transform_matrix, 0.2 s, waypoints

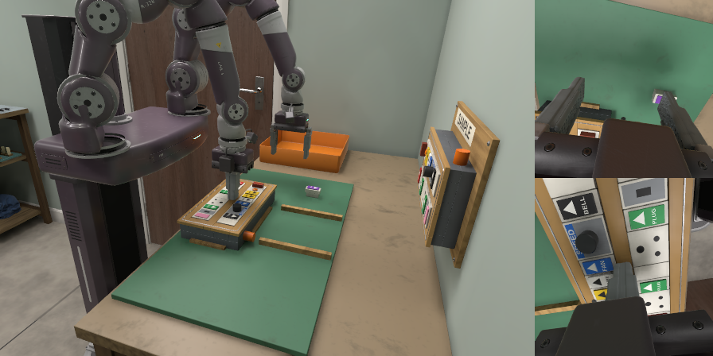R 295 -6 82, 0 -1 -100, -100 1 0, 0. L 377 246 128, 0 0 -100, 100 0 0, 94. Base. Camera 630 -747 481, -28 87 -40, 95 32 3
right matrix: -0.012 -1.000 -0.001 0.295 -1.000 0.012 -0.006 -0.006 0.006 0.001 -1.000 0.082; gripper: 0.000
left matrix: 0.000 1.000 -0.001 0.377 1.000 0.000 0.001 0.246 0.001 -0.001 -1.000 0.128; gripper: 0.094
base: 0.000 0.000 0.000

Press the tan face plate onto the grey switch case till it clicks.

right matrix: -0.011 -1.000 0.001 0.295 -1.000 0.011 -0.005 -0.006 0.005 -0.001 -1.000 0.081
left matrix: 0.000 1.000 -0.001 0.377 1.000 0.000 0.003 0.246 0.003 -0.001 -1.000 0.128
